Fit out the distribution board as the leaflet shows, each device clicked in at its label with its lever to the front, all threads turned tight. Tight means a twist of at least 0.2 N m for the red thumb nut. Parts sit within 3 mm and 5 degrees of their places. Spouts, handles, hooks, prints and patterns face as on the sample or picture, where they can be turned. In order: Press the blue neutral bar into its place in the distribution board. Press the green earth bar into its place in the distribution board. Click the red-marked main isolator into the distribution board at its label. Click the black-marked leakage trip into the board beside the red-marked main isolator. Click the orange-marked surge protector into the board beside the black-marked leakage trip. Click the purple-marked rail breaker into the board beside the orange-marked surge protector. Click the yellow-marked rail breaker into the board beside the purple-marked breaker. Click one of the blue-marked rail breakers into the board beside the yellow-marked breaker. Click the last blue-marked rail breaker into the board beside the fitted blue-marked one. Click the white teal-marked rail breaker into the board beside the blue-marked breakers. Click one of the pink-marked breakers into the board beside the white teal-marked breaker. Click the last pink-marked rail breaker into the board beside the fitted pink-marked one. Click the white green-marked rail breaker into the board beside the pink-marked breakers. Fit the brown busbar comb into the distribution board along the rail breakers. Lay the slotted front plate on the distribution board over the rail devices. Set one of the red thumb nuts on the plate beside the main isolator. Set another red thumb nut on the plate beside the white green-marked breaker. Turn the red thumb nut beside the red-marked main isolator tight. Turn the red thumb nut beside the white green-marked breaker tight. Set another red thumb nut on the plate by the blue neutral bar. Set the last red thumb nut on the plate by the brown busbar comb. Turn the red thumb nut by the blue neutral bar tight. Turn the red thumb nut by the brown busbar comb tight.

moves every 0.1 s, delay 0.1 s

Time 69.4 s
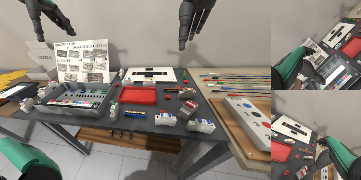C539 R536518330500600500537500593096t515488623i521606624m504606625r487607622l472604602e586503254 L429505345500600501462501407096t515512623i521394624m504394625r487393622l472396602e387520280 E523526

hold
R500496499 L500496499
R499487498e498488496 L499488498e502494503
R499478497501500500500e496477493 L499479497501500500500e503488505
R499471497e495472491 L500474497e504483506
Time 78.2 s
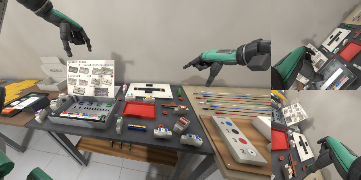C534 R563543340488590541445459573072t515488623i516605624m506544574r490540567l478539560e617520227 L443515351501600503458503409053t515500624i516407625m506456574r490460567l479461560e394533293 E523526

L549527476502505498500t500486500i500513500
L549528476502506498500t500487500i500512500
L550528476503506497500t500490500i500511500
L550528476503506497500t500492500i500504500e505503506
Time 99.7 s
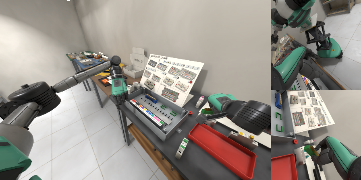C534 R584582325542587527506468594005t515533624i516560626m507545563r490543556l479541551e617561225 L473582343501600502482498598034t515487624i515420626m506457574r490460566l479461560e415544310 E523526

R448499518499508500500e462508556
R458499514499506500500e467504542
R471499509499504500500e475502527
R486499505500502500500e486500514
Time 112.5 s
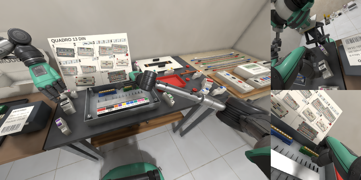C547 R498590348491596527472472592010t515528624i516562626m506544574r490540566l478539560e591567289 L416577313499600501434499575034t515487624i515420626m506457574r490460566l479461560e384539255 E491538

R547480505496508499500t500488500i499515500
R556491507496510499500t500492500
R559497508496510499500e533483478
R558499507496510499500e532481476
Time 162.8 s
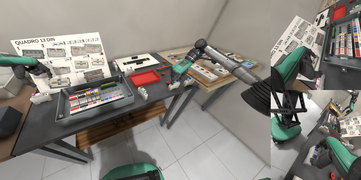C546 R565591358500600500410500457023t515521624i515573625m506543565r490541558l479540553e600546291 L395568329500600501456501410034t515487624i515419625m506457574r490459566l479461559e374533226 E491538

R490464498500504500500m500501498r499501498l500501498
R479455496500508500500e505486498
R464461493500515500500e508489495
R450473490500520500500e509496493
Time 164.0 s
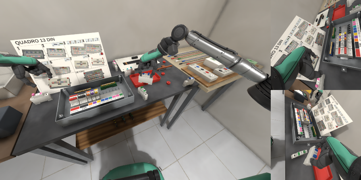C546 R513571347500600499405501531023t515521624i515573625m506544563r490542556l478542551e600542292 L395568329500600501456501410034t515487624i515419625m506457574r490459566l479461559e374533226 E491538

R439499487501525500500
R439500487501525500500
R438500488501525500500
R439500488501525500500e442491519
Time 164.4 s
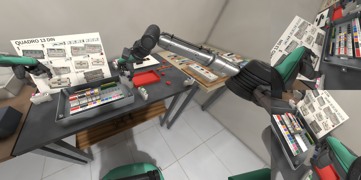C546 R487571341500600499423501563023t515521624i515573625m506544563r490542556l478542551e585540301 L395568329500600501456501410034t515487624i515419625m506457574r490459566l479461559e374533226 E491538

R441500488501524500500e439490514
R446499489501522500500e440491508
R458499491500517500500e450494503
R472499494500512501500e466496500
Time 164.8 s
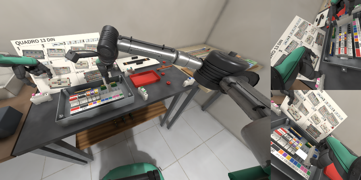C546 R462571336500600499449501586023t515521624i515573625m506544563r490542556l478542551e559537307 L395568329500600501456501410034t515487624i515419625m506457574r490459566l479461559e374533226 E491538

R487500497501506501500
R497499499501502500500
R501499500
hold
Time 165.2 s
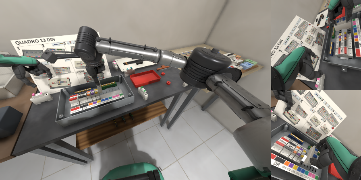C546 R454571334500600499459501591023t515521624i515573625m506544563r490542556l478542551e550535307 L395568329500600501456501410034t515487624i515419625m506457574r490459566l479461559e374533226 E491538

hold
R499509500
R499520500500500499500
R499529500
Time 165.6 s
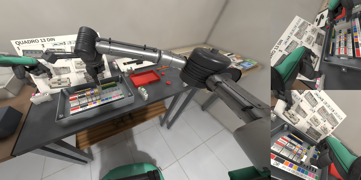C546 R454574335500600499459501591023t515521624i515573625m506544563r490542556l478542551e550537307 L395568329500600501456501410034t515487624i515419625m506457574r490459566l479461559e374533226 E491538

R500533500
R499529499
R499521499
R499514499
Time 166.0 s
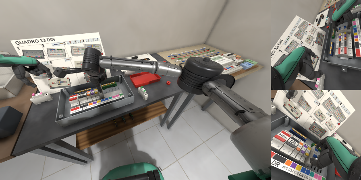C546 R454586335501600499459501591023t515521624i515573625m506544563r490542556l478542551e550543306 L395568329500600501456501410034t515487624i515419625m506457574r490459566l479461559e374533226 E491538

R499511499e499502500
R499509499
R500508500
R501511500
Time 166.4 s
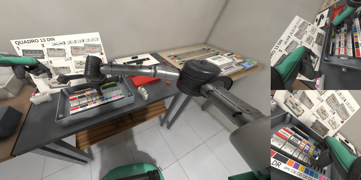C546 R453590334500600499459501591023t515521624i515573625m506544563r490542556l478542551e549544306 L395568329500600501456501410034t515487624i515419625m506457574r490459566l479461559e374533226 E491538

R501514500
R501517500
R501520500
R501521501
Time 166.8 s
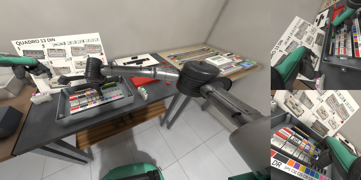C546 R453591335500600500459500591023t515521624i515573625m506544563r490542556l478542551e549545307 L394567329500600501456501410034t515487624i515419625m506457574r490459566l479461559e373533227 E491538

R501520501
R501514500
R501508500
R501501500
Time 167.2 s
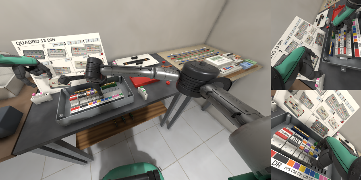C546 R453591335500600500459500591023t515521624i515573625m506544563r490542556l478542551e549545307 L394568329500600501456501410034t515487624i515419625m506457574r490459566l479461559e373533227 E491538

R501496500
R501495500
hold
hold
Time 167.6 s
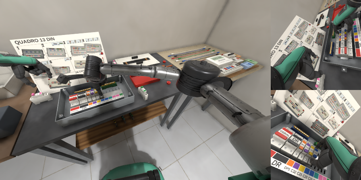C546 R453590334501600499459501591023t515521624i515573625m506544563r490542556l478542551e550544306 L395568329500600501456501410034t515487624i515419625m506457574r490459566l479461559e374533226 E491538

Rt500511498i501489498
R500496500t500499500i500499500
Ri500501500
Rt500499500i500502500
Rt500499500i500502500
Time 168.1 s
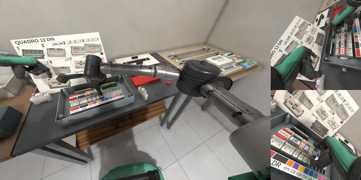C546 R453589334501600499459501591026t515518624i515574625m506544563r490542556l478542551e550544306 L395568329500600501456501410034t515487624i515419625m506457574r490459566l479461559e374533226 E491538

Rt500498500i500502500
Rt500496500i500503500
Rm500500502r500499502l500499501
Rm500500506r500499504l500499503
Ri500501500
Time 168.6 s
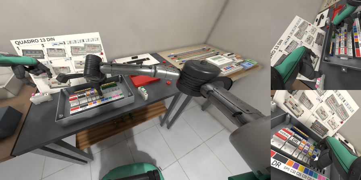C546 R453589334501600499459501591031t515515624i515578625m506544564r490541557l478541552e549544306 L395568329500600501456501410034t515487624i515419625m506457574r490459566l479461559e374533226 E491538

Ri500501500m500500506r500499506l501499505
Rm500500505
R501494500m500499505r500500504l500500503
R503484500500501500500r500500502l500500502e502490501
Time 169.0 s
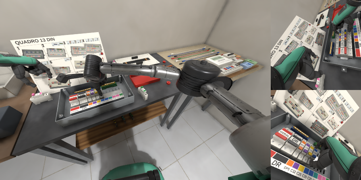C546 R453589334501600499459501591032t515514624i515579625m506544571r490540563l478540556e549544306 L395568329500600501456501410034t515487624i515419625m506457574r490459566l479461559e374533226 E491538

R513479503500504500500t500499500i500502500r500500502l500500502e508487502
R527480506500509500500r500500502
R542487509500514500500
R553494512500517500500t500499500l501499501
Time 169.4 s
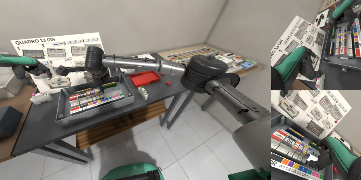C546 R461581336500600499468501595033t515514624i515580625m506543574r490540566l478540559e557540307 L395568329500600501456501410034t515487624i515419625m506457574r490459566l479461559e374533226 E491538

R558499513500519500500e539499497
R559500513499520500500e539498494
R560500513499520499500e538499492
R560500514500519499500e537500490
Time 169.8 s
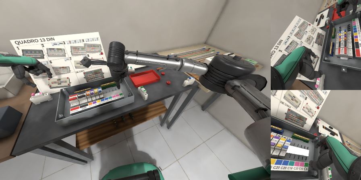C546 R483580341500600499492501600034t515513624i515581625m506543574r490540566l479539560e570540305 L395568329500600501456501410034t515487624i515419625m506457574r490459566l479461559e374533226 E491538

R560501514500519499500e536500488
R560500514500520500500e534499486
R559500513500520500500e532499485
R559501513500520500500e530499484
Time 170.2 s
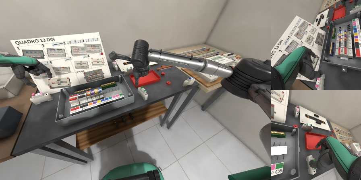C546 R508581347500600499520501598034t515513624i515581625m506543574r490540566l479539560e586540300 L395568329500600501456501410034t515487624i515419625m506457574r490459566l479461559e374533226 E491538

R559500513500520499500
R559500513500519499500
R559500513499519500500
R559500514500520500500
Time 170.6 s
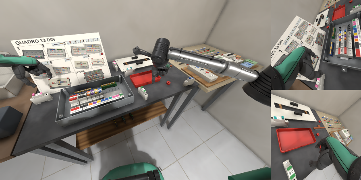C546 R534581353500600500548501588034t515513624i515581625m506543574r490540566l479539560e599540293 L395568329500600501456501410034t515487624i515419625m506457574r490459566l479461559e374533226 E491538

R559500514500520499500e518496485
R559500513500519499500e516495486
R559499513500519500500e514497487
R559500513500520500500e511497489
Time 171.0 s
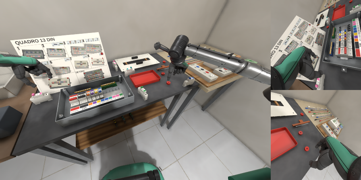C546 R562581360499600499574501568034t515513624i515581625m506543574r490540566l479539560e609538284 L395568329500600501456501410034t515487624i515419625m506457574r490459566l479461559e374533226 E491538

R558500513501519499500
R555500512501518499500
R546500510500515499500
R532500507500511500500
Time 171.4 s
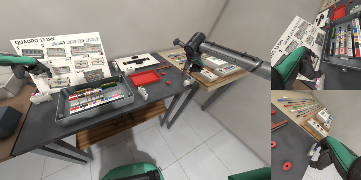C546 R584581365499600500588501547034t515513624i515581625m506543574r490540566l479539560e611537282 L395567329500600501456501410034t515487624i515419625m506457574r490459566l479461559e374533226 E491538

R518500504500506500500
hold
R501500500
R499500500501500499500
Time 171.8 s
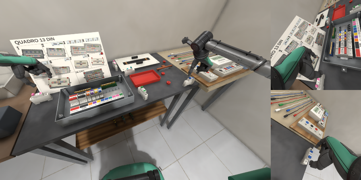C546 R593581367499600500593501538034t515513624i515581625m506543574r490540566l479539560e611538282 L395567329500600501456501410034t515487624i515419625m506457574r490459566l479461559e374533226 E491538

hold
R500500500500500500500
hold
hold
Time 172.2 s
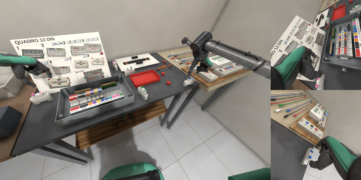C546 R593581367499600500593501538034t515513624i515581625m506543574r490540566l479539560e611538282 L395567329500600501456501410034t515487624i515419625m506457574r490459566l479461559e374533226 E491538

hold
R500506500
R501513501
R501518501
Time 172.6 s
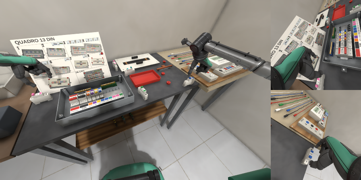C546 R594584367499600500593501538034t515513624i515581625m506543574r490540566l479539560e611539282 L395567329500600501456501410034t515487624i515419625m506457574r490459566l479461559e374533226 E491538

R500518500
R500517500
R500513500t500503500i500497500
R500508499t500509500i500491500
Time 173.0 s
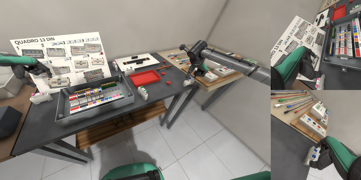C546 R594590368499600500593501538034t515513624i515581625m506543574r490540566l479539560e611540282 L395567329500600501456501410034t515487624i515419625m506457574r490459566l479461559e374533226 E491538

Rt500512500i500488500
Rt500511500i500489500
Rt500502499i500497499r500500499
Rt501510498i502490498m500500497r500500497l500500498
Rt502518495i503482495l501500497
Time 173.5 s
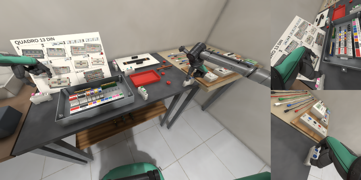C546 R594592367499600500593501538024t515519625i515574626m506543574r490540566l479539560e611541282 L395567329500600501456501410034t515487624i515419625m506457574r490459566l479461559e374533226 E491538

Rt501520496m500500497r500500497
Rt501522495i502479495m500500497r500500497l501501497
Rm500500497r500500497
Rt502521495m500500497r500500497l500500498
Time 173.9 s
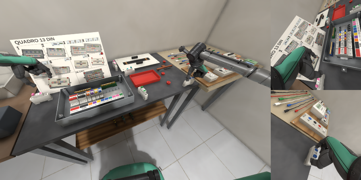C546 R594592367499600500593501538023t515521624i516573625m506543570r490540563l479539557e611541281 L395567329500600501456501410034t515487624i515419625m506457574r490459566l479461559e374533226 E491538

Rm500500497r500500497l500500498
hold
R500498500m500500497r500501497l500501498
R500489500
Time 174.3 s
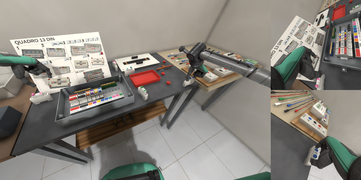C546 R594592367499600500593501538023t515521624i515573625m507543566r490540559l479540554e611541281 L395567329500600501456501410034t515487624i515419625m506457574r490459566l479461559e374533226 E491538

R497478500
R490464498500497500500m500501498r500501499l500501499e500487501
R479456495500493500500
R465461492500488500500
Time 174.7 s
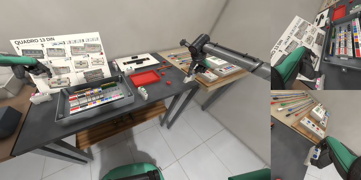C546 R591581367499600500591501540023t515521624i515573625m507544564r490541557l478541552e611538282 L395568329500600501456501410034t515487624i515419625m506457574r490459566l479461559e373533226 E491538

R451474489499483500500m500501499r499501499l500501499
R444486488499481500500
R442495487500480500500e491498509
R441499487500480501500e490499510
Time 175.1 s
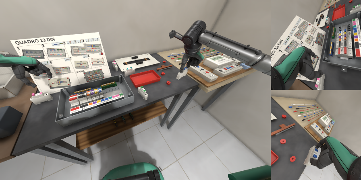C546 R570571362500600500579500562023t515521624i515573625m506545563r490542556l478542551e609536284 L395568329500600501456501410034t515487624i515419625m506457574r490459566l479461559e374533226 E491538

R441499487500480501500e488500512
R441500486500480500500e484501515
R440500487500480500500e481500516
R440500487500479501500e479500516
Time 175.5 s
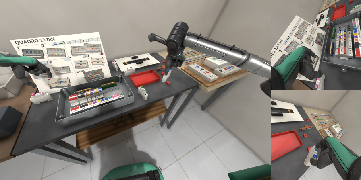C546 R544571356500600500557500582023t515521624i515573625m506545562r490542556l478542551e603535289 L395568329500600501456501410034t515487624i515419625m506457574r490459566l479461559e374533226 E491538

R441499487500479501500e477501516
R442499486500480500500e474501517
R442499487500480500500e471500517
R441500487500480500500e470500516
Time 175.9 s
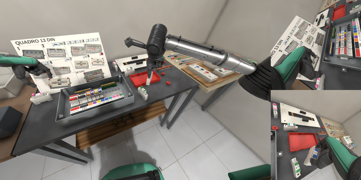C546 R519571350500600500529500596023t515521624i515573625m506545562r490542556l478542551e593536297 L395568329500600501456501410034t515487624i515419625m506457574r490459566l479461559e374533226 E491538

R441499487500480501500e469500514
R441499486500480501500e467500513
R441499486500480501500e464499512
R441500487500480501500e464500510
